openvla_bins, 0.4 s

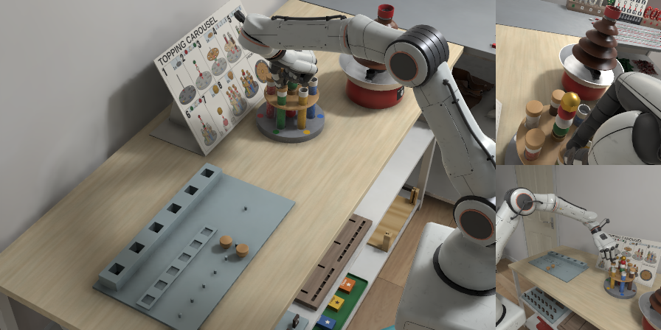R 96 -227 1952, -15 54 83, 87 -33 37, 0, tips 21 57 177, 24 72 178, 9 63 91, -15 60 81, -31 59 74. Base. Camera 1290, 0 -76 -66

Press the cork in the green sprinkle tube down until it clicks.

128 115 116 128 128 128 0 127 121 130 127 135 130 128 127 136 129 126 134 128 126 133 128 128 128
